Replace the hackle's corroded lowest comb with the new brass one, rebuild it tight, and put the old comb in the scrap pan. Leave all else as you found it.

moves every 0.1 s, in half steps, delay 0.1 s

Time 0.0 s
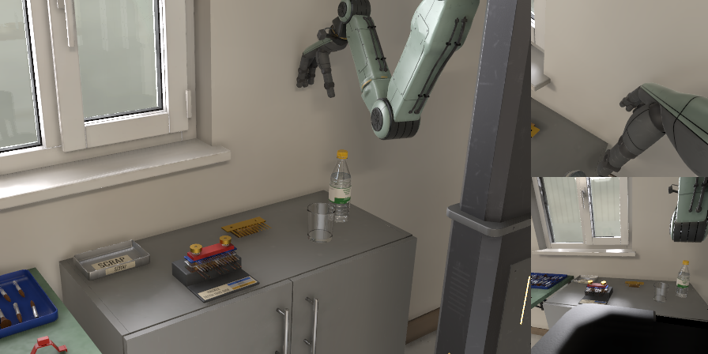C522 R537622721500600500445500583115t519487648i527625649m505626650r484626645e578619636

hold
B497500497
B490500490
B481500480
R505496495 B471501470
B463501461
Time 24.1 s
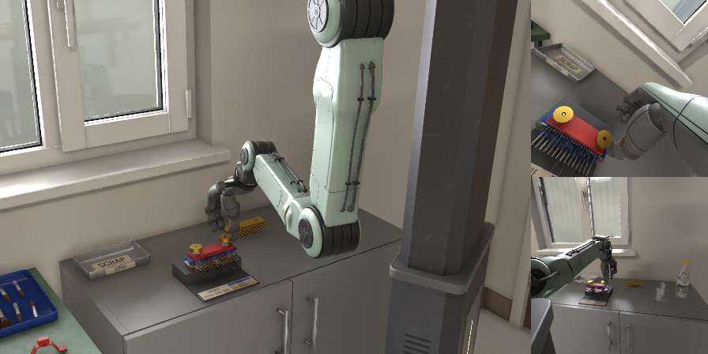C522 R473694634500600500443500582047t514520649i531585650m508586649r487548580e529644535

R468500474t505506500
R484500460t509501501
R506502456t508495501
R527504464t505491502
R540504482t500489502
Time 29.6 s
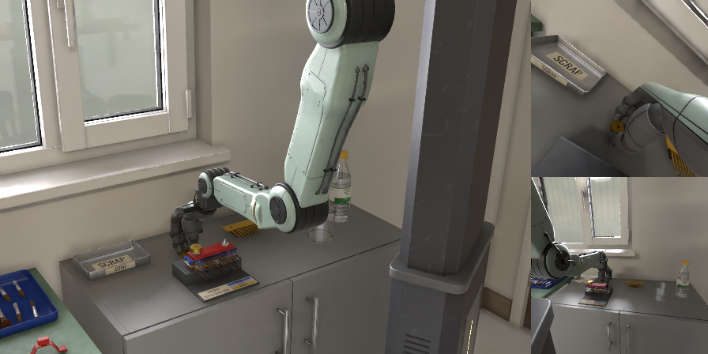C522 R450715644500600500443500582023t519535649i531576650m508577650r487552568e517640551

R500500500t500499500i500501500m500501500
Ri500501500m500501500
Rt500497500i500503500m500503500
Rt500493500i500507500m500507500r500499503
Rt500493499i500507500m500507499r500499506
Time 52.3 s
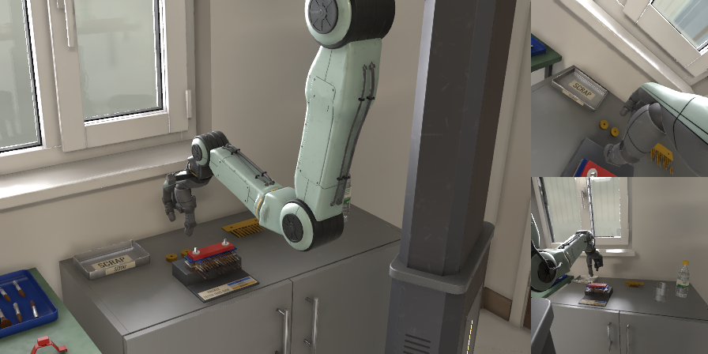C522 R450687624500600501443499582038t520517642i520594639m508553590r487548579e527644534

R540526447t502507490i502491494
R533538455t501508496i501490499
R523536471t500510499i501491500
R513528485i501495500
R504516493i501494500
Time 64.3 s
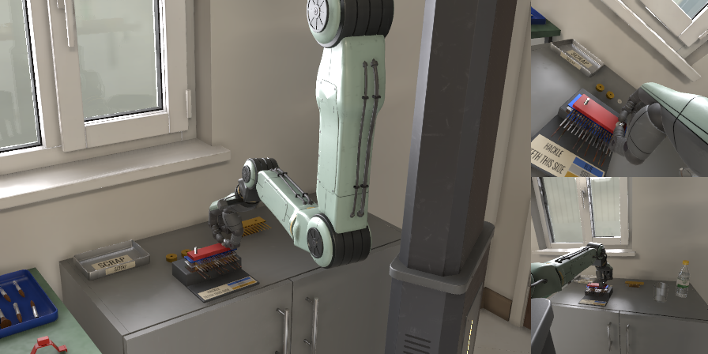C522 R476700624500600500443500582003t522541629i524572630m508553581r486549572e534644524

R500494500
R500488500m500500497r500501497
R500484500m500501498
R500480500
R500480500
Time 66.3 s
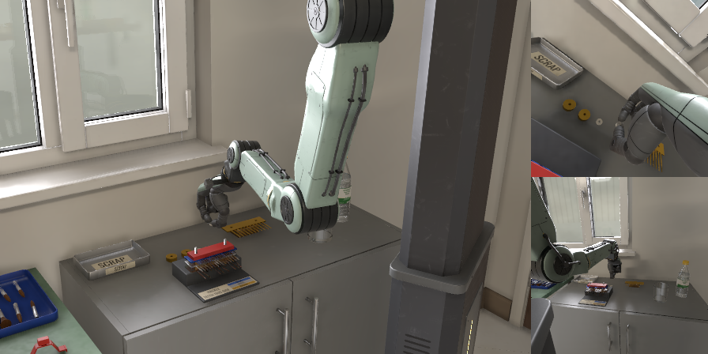C522 R466704654500600499443501582003t522541628i524572630m508554576r486552567e521640554

R491572526
R497560512
R499544502
R501530498
R501520498
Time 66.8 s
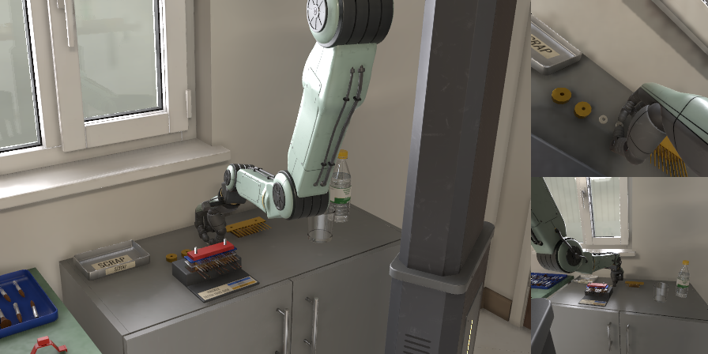C522 R464719658500600500443500582003t522541628i524572630m508554576r486552567e518637561

R501512498t500502499i500499499
Rt500499500i500501500
hold
Rt500498500i500501500
Rt500497500i499503500m500499505r500498504
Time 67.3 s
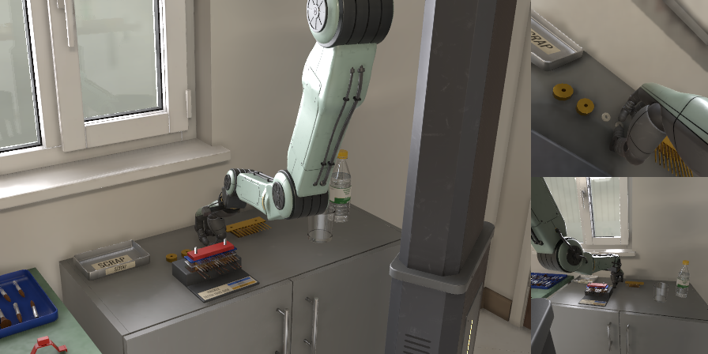C522 R464720658500600500443500582005t522540628i524573630m508554576r486552567e518637561

Rm500498508r500499506
Rm500498509r500499506
Rm500500507r500499507
Rm500501505r500499506
Rm500500503r500499505
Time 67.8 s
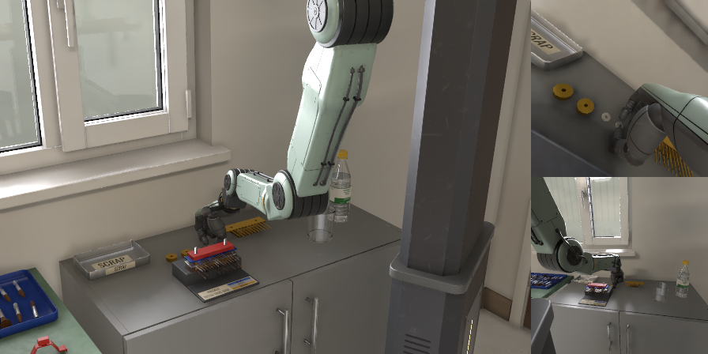C522 R464720658500600500443500582008t522537628i524576630m508552587r487549577e518637561

Rm500500502
hold
Rt500498500i500501500
R501490498t500495500i499505500
R501476496t500491502i499508500
R501458488t500493501
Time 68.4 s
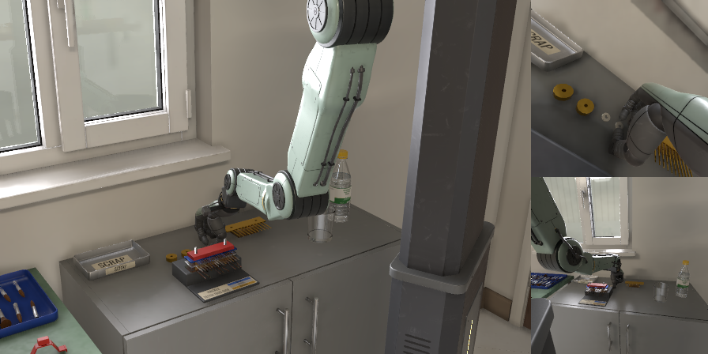C522 R464718658500600500443500582013t522534628i523579631m508552589r487549580e519638559

R501440480t500496500
R501430465
R501428452
R503432445498500499500
R504436441
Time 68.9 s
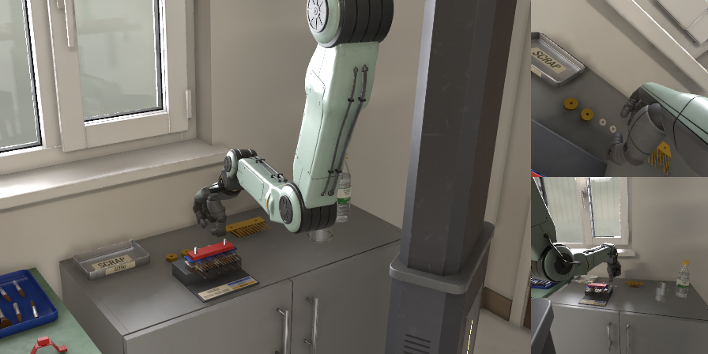C522 R465701649500600501443499582021t522528629i523584631m508552589r487549580e523642547

R503452443
R503472445496500499500
R504490435
R505502422
R505514422499500498500
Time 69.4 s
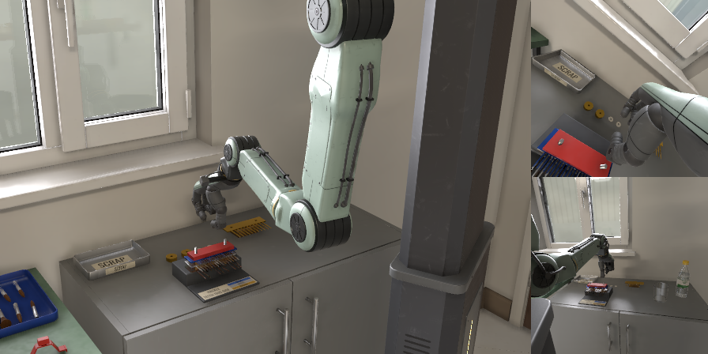C522 R466692631500600499443501582021t522528629i523584631m508552589r487549580e529644533

R503524428
R503528451
R501526475
R500518492
hold
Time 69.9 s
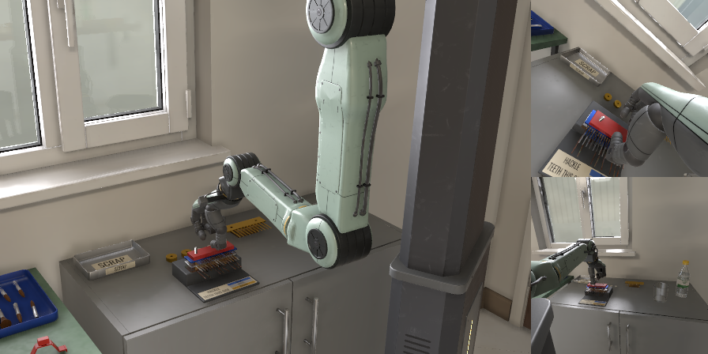C522 R467697618501600499443501582021t522528629i523584631m508552589r487549580e534644524

R500500500
hold
hold
R500504500
R501510498
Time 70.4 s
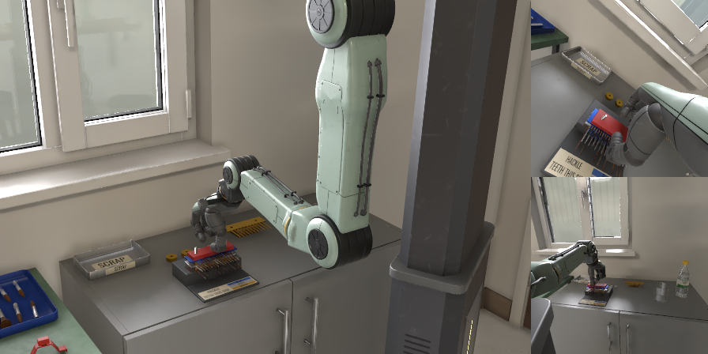C522 R467698617501600499443502582021t522528629i523584631m508552589r487549580e534644524

R501514498
R501516498
R500514500
R500510500
R500506500
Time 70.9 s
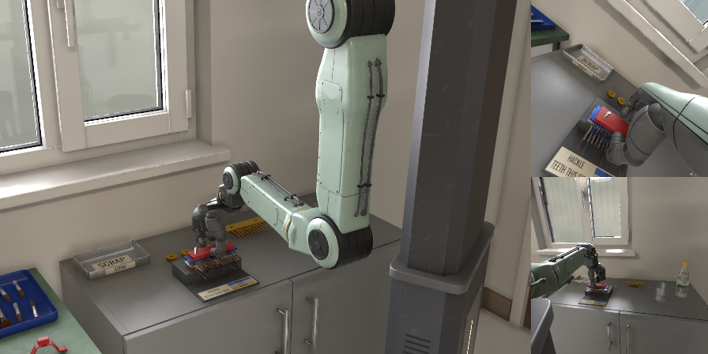C522 R467702617501600499443502582021t522528629i523584631m508552589r487549580e534644524

hold
hold
Rt500503500i500497500
Rt500505500i501495500
Ri501495500
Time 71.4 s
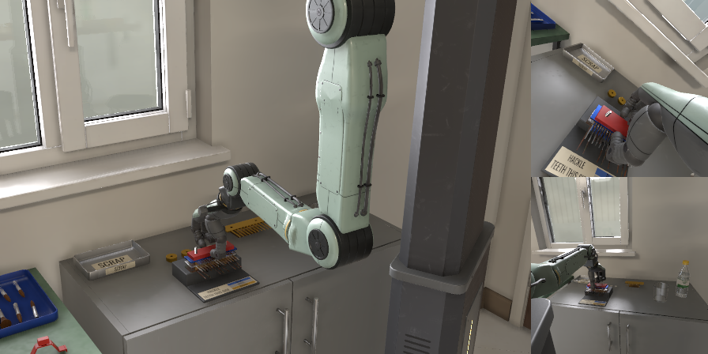C522 R467702617501600499443502582018t522530629i523582631m508552589r487549580e534644524

Rt500501500i501495500
Rt500499499i500499499
Rt501504498i501495498m500500498r500500498
Rt501509497i501491496m500500496r500500496
Rt501511496i502490495
Rt501511496i502488495m500500496r500500497
Rt501511496m500500496r500500497
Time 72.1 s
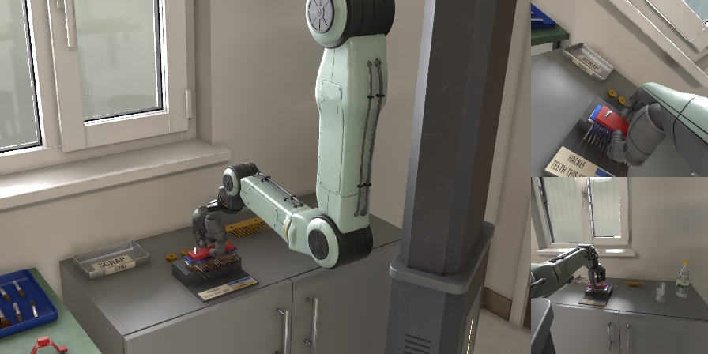C522 R467703617501600499443502582014t523533628i523578630m508552585r487549576e534644524

Rm500500496r500500497
Rm500500496r500501497
Rm500500496r500501497
hold
R500496500m500501497r500501497
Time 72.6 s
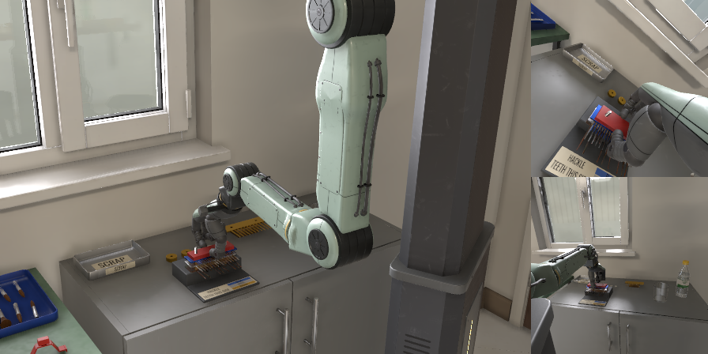C522 R467702617501600499443502582014t523533629i523579630m508552579r487550571e534644524

R500492500
R500486500
R500480500m500501499r500501498
R500476500
R500472500
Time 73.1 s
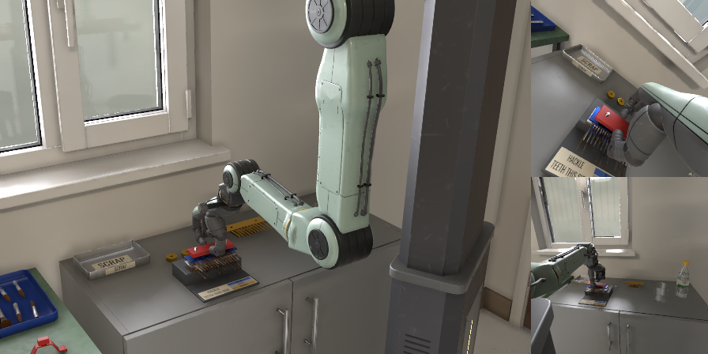C522 R467699617501600499443502582014t523533629i523578631m508554576r486551568e534644524

R500472500
R500476500
hold
hold
hold
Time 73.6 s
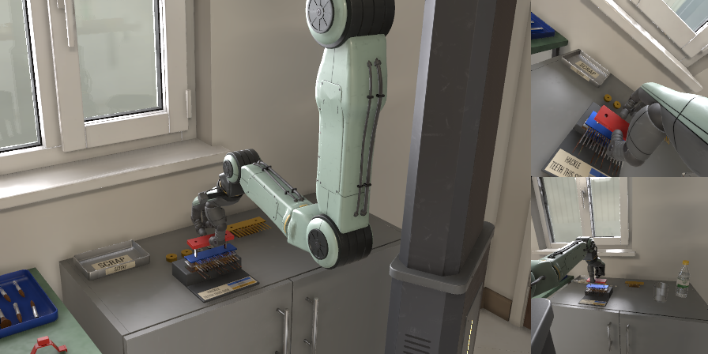C522 R467694617501600499443502582014t523533629i523578631m508554576r486552567e534644524

hold
R503486503
R512476508
R531476517498498499500
R549482526
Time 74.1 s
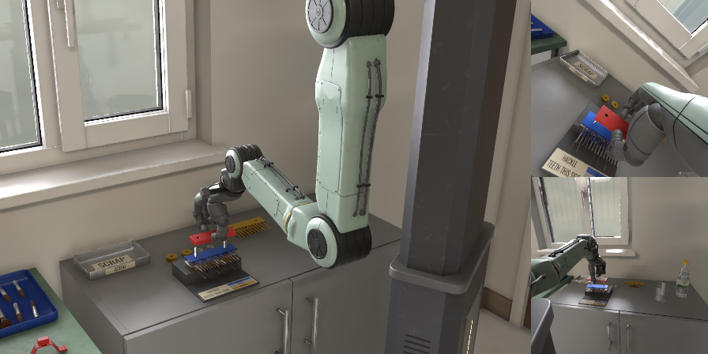C522 R470691619501600498443502582014t523533629i524578631m508554576r486552567e534644525

R567490537497500495500
R579498545496500493500
R583500546494500492500
R580502543494500492500
R567500537495500495500
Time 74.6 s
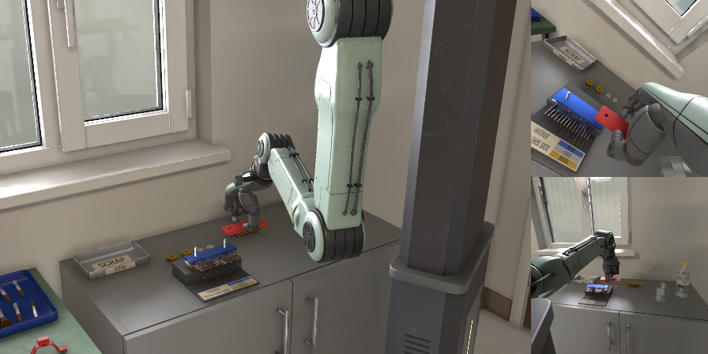C522 R491690630506600494443508581014t523533629i524578631m508554576r486552567e532644530

R552506529497500495500
R536524520
R525546513
R522568512501500498500
R518580511
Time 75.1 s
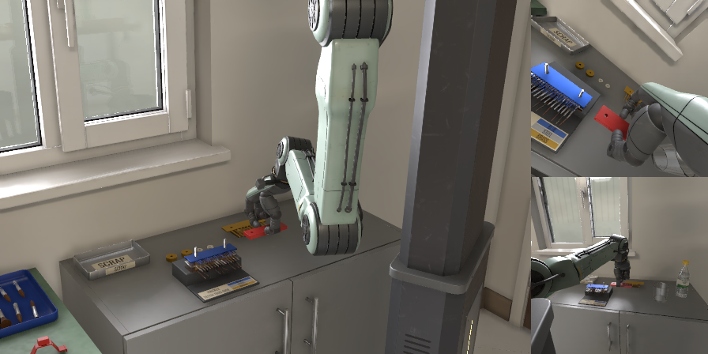C522 R502701636508599492442511581014t523533629i524578631m508554576r486552567e532644534

R514576508
R511564505
R508546502
R504532501
R502520501
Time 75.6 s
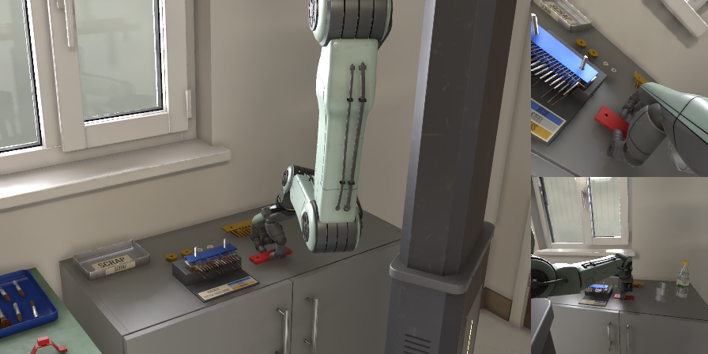C522 R505717638508599492443511581014t523533629i524578631m508554576r486552567e532644536

R502514501t500509496i502491496
R500508500t500503499i501497499
Rt500499500i499500500
Ri499501500
Rt500498500
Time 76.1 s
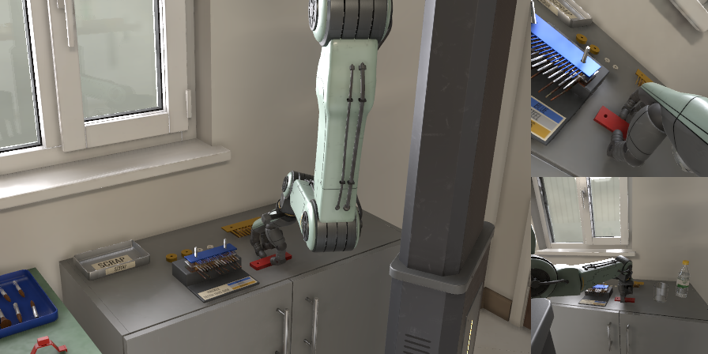C522 R505719638508599493443511581016t523532629i523579631m508554576r486552567e532644536

Ri500502500
Rt500497500i500503500
Rt500497500i500505500m500499502r500499502
Rm500499506r500498506
Rm500498509r500497508
Rm500499509r500498508
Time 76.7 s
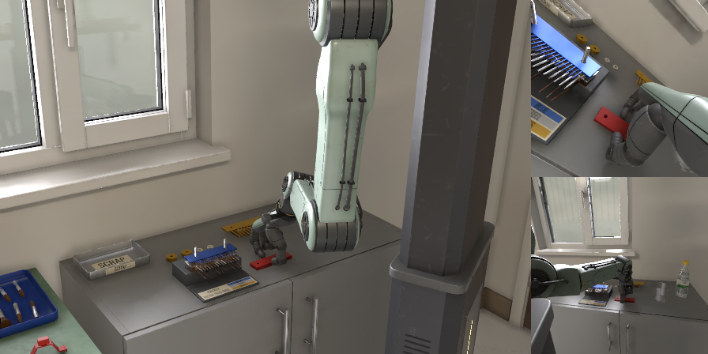C522 R505719638508599493443511581021t523528629i523584631m508553582r487549573e532644536

Rm500500507r500499506
Rr500500504
hold
Rm500500501
R500498500r500500501
R499488498
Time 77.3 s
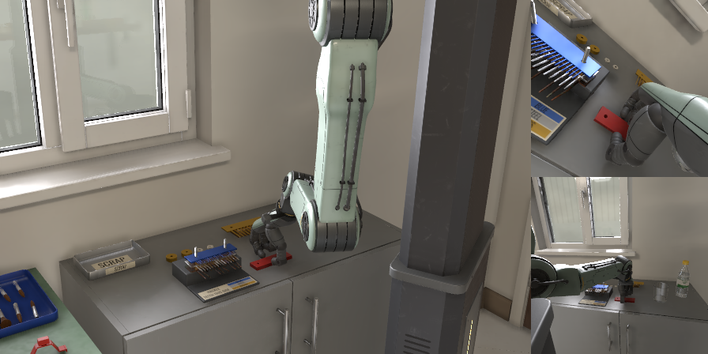C522 R505719638508599492443511581022t523528629i523584631m508552589r487548579e532644536

R493474496
R480456488
R466442480
R451434474501500502500
R442432469
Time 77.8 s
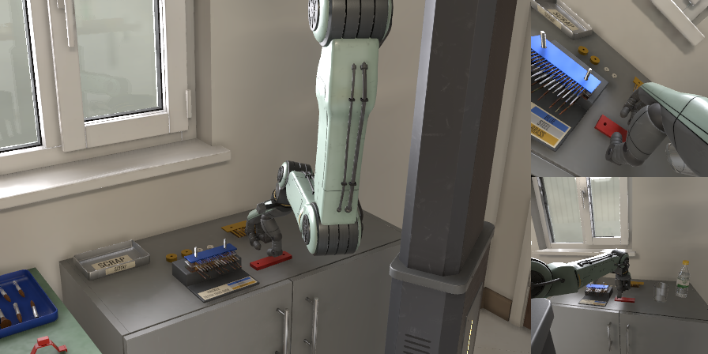C522 R499708635508599493443510581022t523528629i523584631m508552589r487548580e532644531

R441434467501500504500
R441436467503500505500
R446452469503500505500
R449468474501500504500
R448490471501500504500
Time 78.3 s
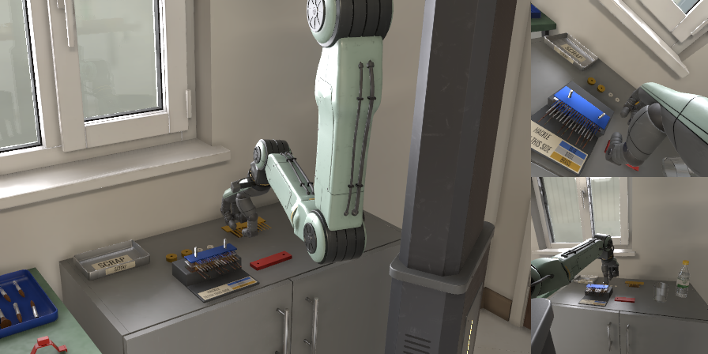C522 R483692626505600496443506582022t523528629i523584631m508552589r487548580e533644527

R442508469501500504500
R443524468501500504500
R450534472
R466534480501500502500
R482526491
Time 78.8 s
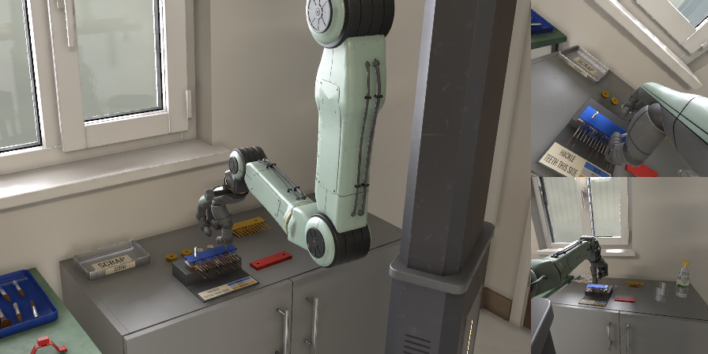C522 R468696618503600497443504582022t523528629i523584631m508552589r487548580e534644525

R492516498
hold
hold
hold
R501504498
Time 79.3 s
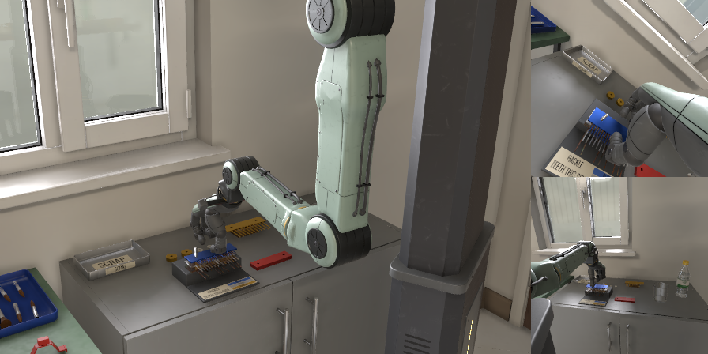C522 R467699617502600498443503582022t523528629i523584631m508552589r487548580e534644525

R502510499
R502516501
R500516500
R500514500
R500510500
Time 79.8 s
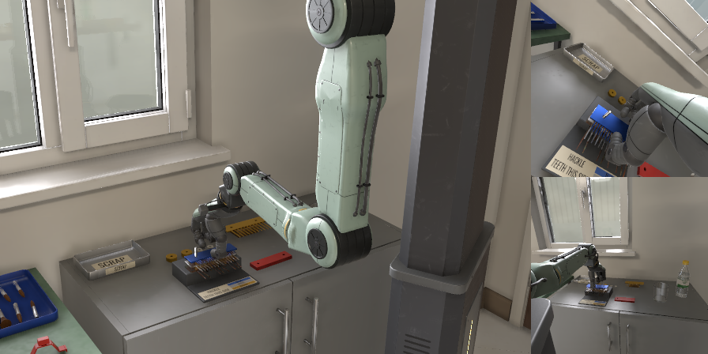C522 R467703617502600498443503582022t523528629i523584631m508552589r487548580e534644524

R500506500
Rt499501500
Rt500502500i500498500
Rt499505500i500495500
Ri500495500
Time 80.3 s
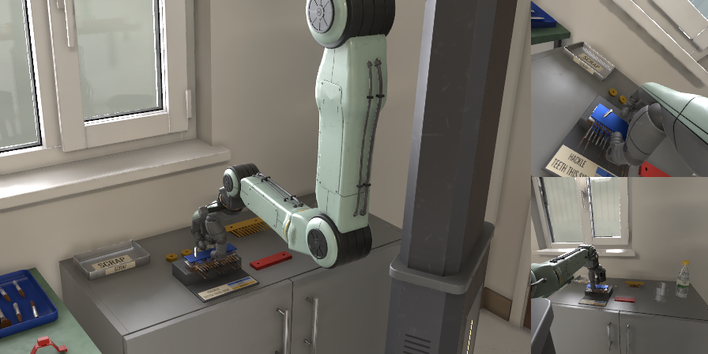C522 R467704617502600498443503582019t522530629i523582631m508552589r487548580e534644525

Ri500495500
Rt500502500i500499500
Rt500499500i500498499
Rt501501499i501495498m500500498r500500497
Rt501502499i501495498m500500496r500500496
Rt500505499i501494498
Rt500505498i501493497m500500496r500500496
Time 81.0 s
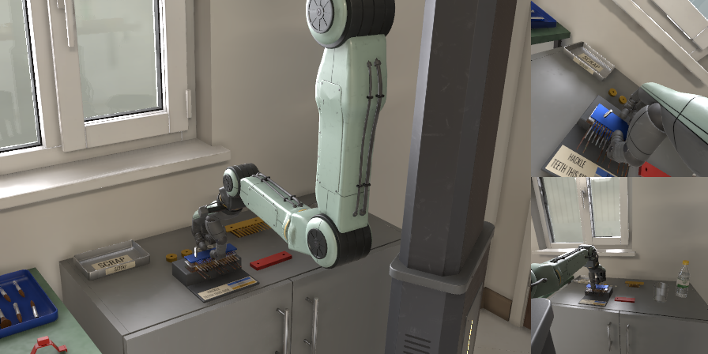C522 R467704617502600498443503582015t522532629i523579631m508552586r487548577e534644525

Rt500506498i501492497m500500496
Rm500500496r500500497
Rt501507498i502491497m500500496r500501497
hold
R500500500t501507497i502490496m500500496r500501497
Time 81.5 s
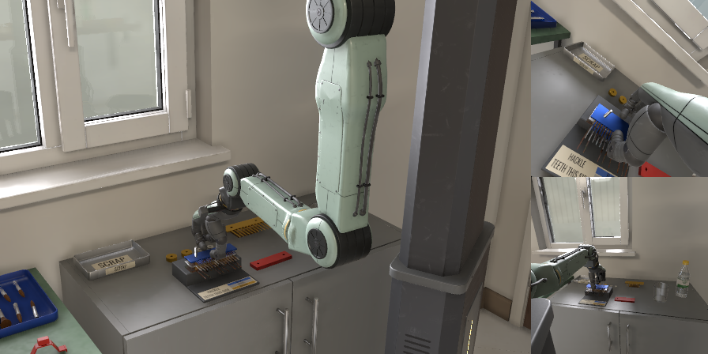C522 R467703617502600498443503582015t522532629i523579631m508553580r487549572e534644525

R498496499
R498488499m500501497r500501497
R500482500
R500476500
R501472498t500508497i501491496r500501499
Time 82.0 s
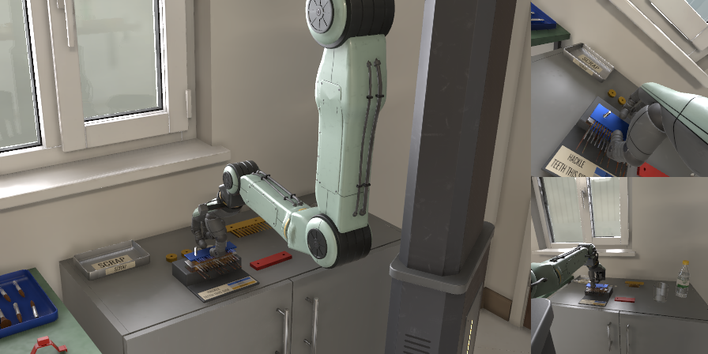C522 R467701617502600498443503582015t523532629i524579631m508553576r486550568e534644524

R500470500
R500474500
R500482500
hold
hold
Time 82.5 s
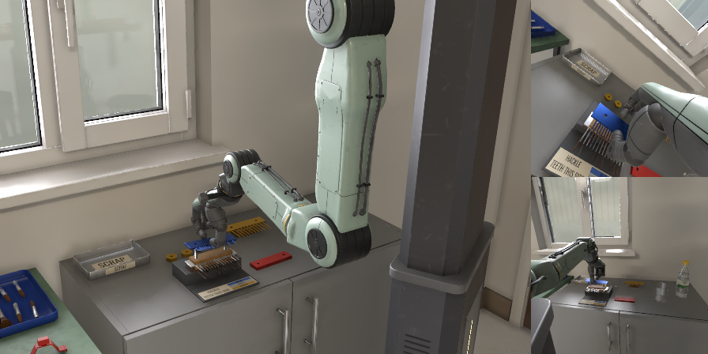C522 R467695617502600498443503582015t523532629i523579631m508554576r486551567e534644525

hold
R496486499
R490474497
R473472493
R454478487
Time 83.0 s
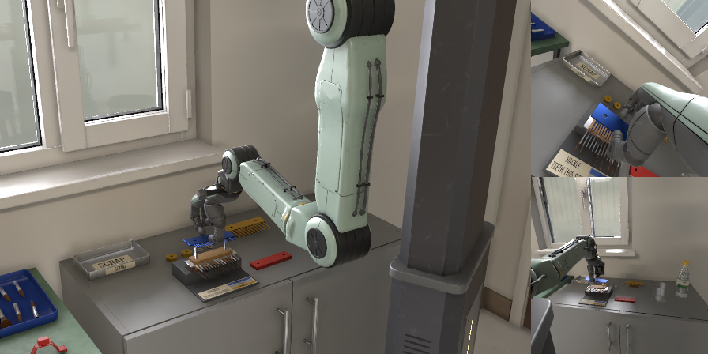C522 R466692617502600498443503582015t523532629i523579631m508554576r486551567e534644525

R429488480501500498500
R411498476501500496500
R402502473502500494500
R406502474501500496500
R421504478501500498500
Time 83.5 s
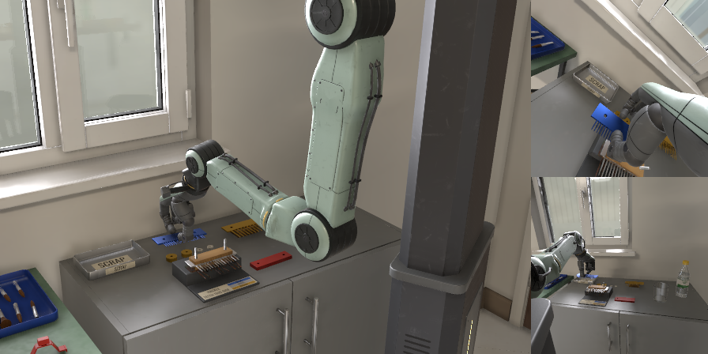C522 R443690611506600499443504582015t523532629i523579631m508554576r486551567e524644534

R438508483501500498500
R452528487
R460550489
R462568487502498501500
R464578488
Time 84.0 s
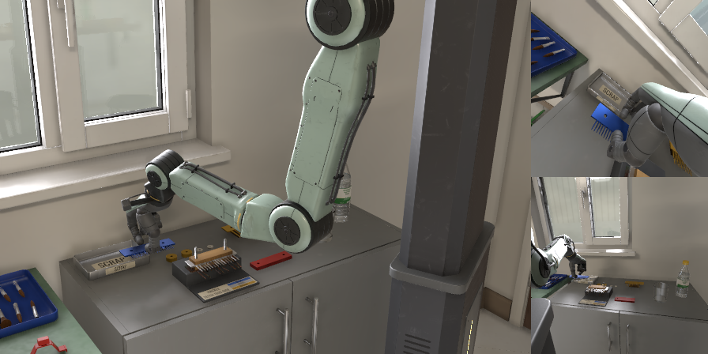C522 R428698607507600499443505582015t523532629i523579631m508554576r486551567e515642538

R477576494
R492566498
R500552500
R502536501
R502524501
